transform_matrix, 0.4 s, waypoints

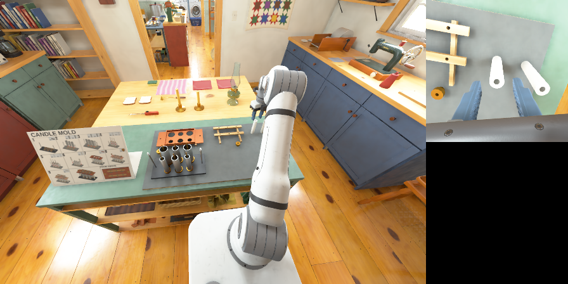R 680 -223 153, 0 0 -100, 25 -97 0, 42. Base. Head -7 49. Camera 1 140 739, 65 -8 -75, -12 -99 0
matrix: 0.968 0.251 0.004 0.680 0.251 -0.968 0.000 -0.223 0.004 0.001 -1.000 0.153; gripper: 0.042
base: 0.000 0.000 0.000
head: -0.122 0.855

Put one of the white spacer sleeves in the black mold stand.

matrix: 0.968 0.251 0.005 0.680 0.251 -0.968 -0.001 -0.222 0.005 0.002 -1.000 0.109
head: -0.120 0.855
